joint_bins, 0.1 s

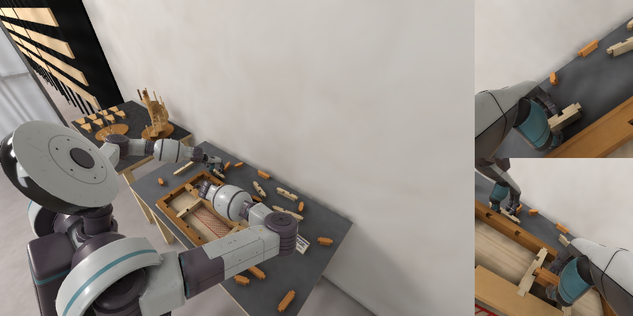R joints 100 22 -104 111 34 -82 100, 636 90 851, 1 1 -100, 100 -1 1, 19, tips 21 38 153, 34 77 155, 9 78 154. L joints 98 57 -100 89 51 -39 51, 806 368 811, 0 1 -100, -100 5 0, 33, tips 22 -31 153, 34 -84 155, 9 -84 154. Torso joints 480. Base. Camera 135 -567 1848, 53 57 -63, 69 -72 -6

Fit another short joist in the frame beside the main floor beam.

127 128 128 128 127 129 128 8 128 128 128 128 128 128 128 128 128 128 128 128 128 127 127 128 71 128 128 128 128 128 128 128 128 128 128 128 128 128
